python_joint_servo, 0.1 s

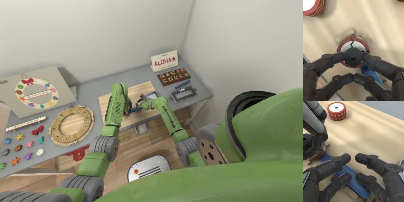R joints 0 -32 64 50 54 -58 48, 545 -79 62, 55 47 -69, 65 -76 0, 6, tips 18 -11 147, 18 11 146, -18 11 147, -18 -11 147. L joints -22 8 37 51 140 118 -48, 521 19 64, 0 0 -100, 86 -50 0, 23, tips 19 19 147, 18 -21 146, -18 -6 142, -18 6 142. Torso joints 796. Base. Camera 97 -24 828, 50 -17 -85, -33 -94 0
right.servo_j([-0.001, -0.563, 1.113, 0.874, 0.941, -1.013, 0.832])
right.gripper.move(0.006)
right.move_thumb(0.018, -0.011, 0.147)
right.move_index(0.018, 0.011, 0.146)
right.move_middle(-0.018, 0.011, 0.147)
right.move_ring(-0.018, -0.011, 0.147)
left.servo_j([-0.385, 0.140, 0.644, 0.885, 2.452, 2.051, -0.834])
left.gripper.move(0.023)
left.move_thumb(0.019, 0.019, 0.147)
left.move_index(0.018, -0.021, 0.146)
left.move_middle(-0.018, -0.006, 0.142)
left.move_ring(-0.018, 0.006, 0.142)
torso.move(0.796)
base.move(0.000, 0.000, 0.000)

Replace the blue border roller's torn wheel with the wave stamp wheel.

right.servo_j([-0.002, -0.558, 1.105, 0.867, 0.940, -1.008, 0.827])
right.move_ring(-0.018, -0.012, 0.148)
left.servo_j([-0.383, 0.206, 0.562, 0.903, 2.448, 2.057, -0.325])
left.gripper.move(0.008)
left.move_thumb(0.019, 0.006, 0.142)
left.move_index(0.018, -0.004, 0.140)
left.move_middle(-0.018, -0.004, 0.141)
left.move_ring(-0.018, 0.005, 0.141)
